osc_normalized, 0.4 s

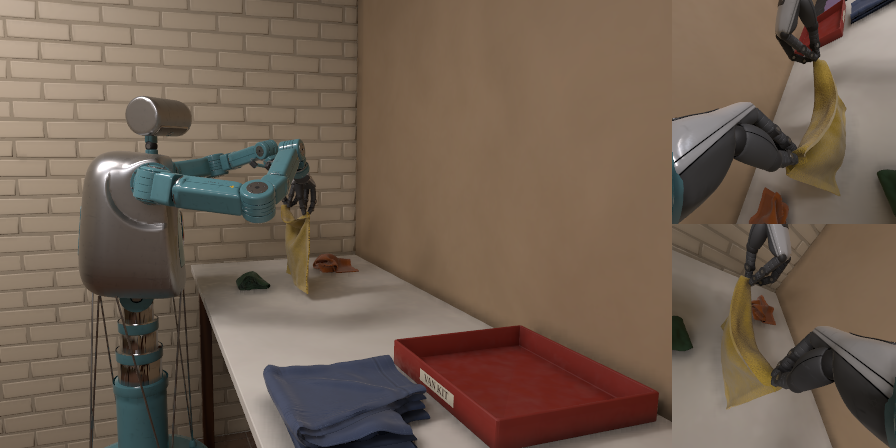R 532 -103 303, 0 0 -100, 72 69 0, 0, tips 15 40 125, 21 47 125, 4 53 125. L 531 114 302, 0 0 -100, -71 70 0, 0, tips 15 -36 125, 22 -50 126, 5 -49 125. Base. Camera 39 -1875 520, 32 94 -14, 95 -32 1

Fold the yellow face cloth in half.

[-0.048, -0.002, 0.134, 0.000, -0.001, 0.008, 1.00, 0.000, 0.000, 0.000, 0.000, 0.000, 0.000, 0.000, 0.000, 0.000, -0.046, 0.000, 0.132, -0.001, -0.001, -0.017, 1.00, 0.000, 0.000, 0.000, 0.000, 0.000, 0.000, 0.000, 0.000, 0.000, 0.000, 0.000, 0.000]
